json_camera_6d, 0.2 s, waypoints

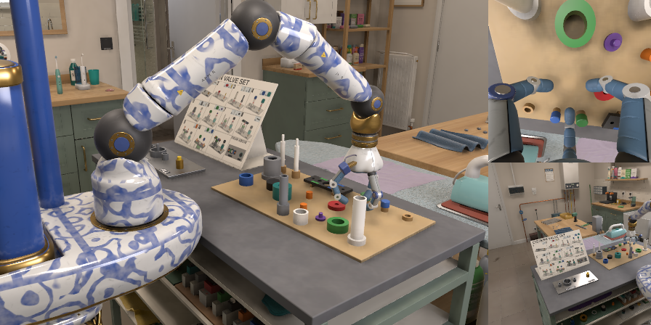R 282 99 1142, 1 95 32, -33 -30 89, 54, tips 0 -35 137, 31 17 137, -30 18 136. Base. Camera 503, 0 -95 -32
{"arm": {"position": [0.282, 0.099, 1.142], "rotation": [-0.943, 0.118, -0.311, -0.333, -0.302, 0.893], "gripper": 0.054, "thumb": [0.000, -0.035, 0.137], "index": [0.031, 0.017, 0.137], "middle": [-0.030, 0.018, 0.136]}, "base": [0.000, 0.000, 0.000]}

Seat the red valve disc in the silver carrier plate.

{"arm": {"position": [0.282, 0.099, 1.142], "rotation": [-0.938, 0.123, -0.323, -0.346, -0.301, 0.889], "gripper": 0.055, "thumb": [0.000, -0.036, 0.137], "index": [0.031, 0.017, 0.137], "middle": [-0.031, 0.018, 0.136]}, "base": [-0.002, 0.036, -0.002]}
